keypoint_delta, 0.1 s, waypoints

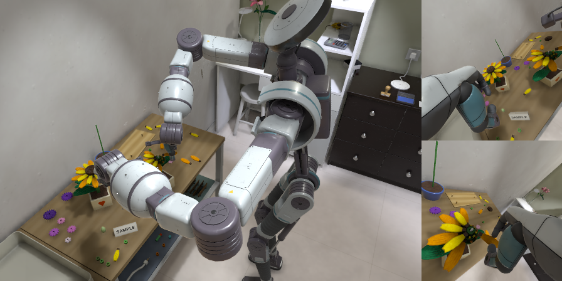R -177 1047 1150, 6 100 4, -12 -4 99, 9, tips 24 36 133, 26 78 136, 9 54 88. L -378 969 866, 0 100 0, 68 0 -74, 14, tips 24 -34 133, 26 -82 135, 9 -54 93. Base. Camera 1271, 0 64 77, 100 0 0

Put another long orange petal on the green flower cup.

R499512501498500502499501493t500501500i500499500m500500501 L500499501t499500500i500500500m500500500 B500500500
